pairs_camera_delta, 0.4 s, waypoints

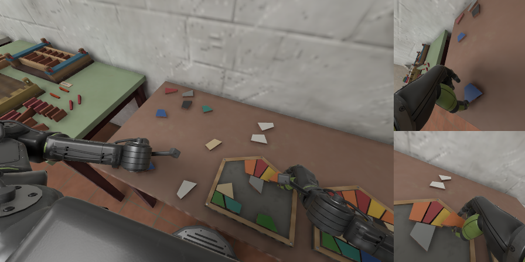R 302 171 567, -15 39 91, 59 -71 40, 16, tips 15 26 124, 15 68 125, 7 45 63, -10 42 56, -22 41 51. L -204 107 614, -23 64 73, 23 77 -60, 34, tips 15 -13 125, 15 -80 125, 6 -43 74, -10 -40 66, -21 -39 60. Base. Camera 604, 0 -62 -79

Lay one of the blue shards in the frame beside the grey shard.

R: position x=+12 y=+7 z=+1 rotation rx=+0.0 ry=+1.2 rz=+1.6 grip=-15 thumb thumb_x=+1 thumb_y=+14 thumb_z=-4 index index_x=+2 index_y=-15 index_z=-4 ring ring_x=+0 ring_y=+0 ring_z=+0 little little_x=+0 little_y=+0 little_z=+0 | L: position x=+1 y=+10 z=+9 rotation rx=-0.2 ry=+0.0 rz=+0.0 grip=+1 thumb thumb_x=+0 thumb_y=+0 thumb_z=+0 index index_x=+0 index_y=+0 index_z=+0 middle middle_x=+0 middle_y=+0 middle_z=+0 ring ring_x=+0 ring_y=+0 ring_z=+0 little little_x=+0 little_y=+0 little_z=+0 | base forward=+0 left=+0 turn_left=+0.0
